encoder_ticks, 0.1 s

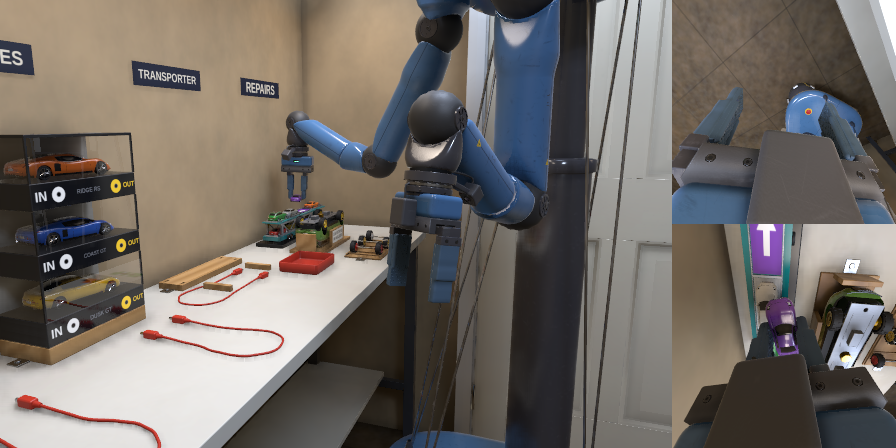R joints 46 22 93 1 -113 59, 415 -565 142, 3 -2 -100, -97 26 -4, 31. L joints 41 -9 133 0 -114 -24, 312 413 144, 14 11 -98, 29 -96 -7, 94. Torso joints 717. Base. Camera 508 1064 356, -13 -97 -19, -99 13 -1
2576,2303,3111,2054,757,2717,31,2510,1947,3558,2050,754,1773,94,717,0,0,2048

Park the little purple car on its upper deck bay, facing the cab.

2634,2374,2973,2048,799,2753,23,2510,1947,3558,2050,755,1773,94,717,0,0,2048
